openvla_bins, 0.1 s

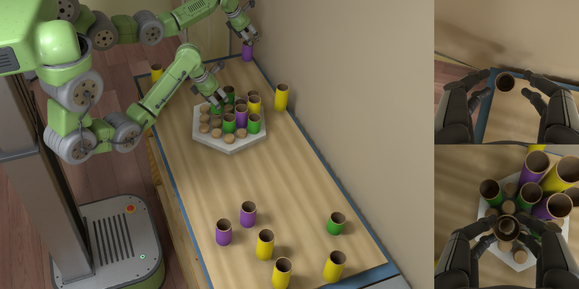R -2 -159 1577, 34 42 84, 60 59 -54, 30, tips 19 -23 146, 18 23 146, -18 23 146, -18 -22 146. L 126 -438 1817, 41 42 81, 51 63 -58, 56, tips 18 36 146, 18 -36 147, -18 -36 147, -18 36 146. Base. Camera 1165, 0 -68 -74

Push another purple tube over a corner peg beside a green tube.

128 129 129 129 129 127 30 128 128 128 128 128 128 128 128 128 128 128 128 128 130 131 128 127 128 109 128 126 128 128 130 128 128 131 128 128 126 128 128 128 128
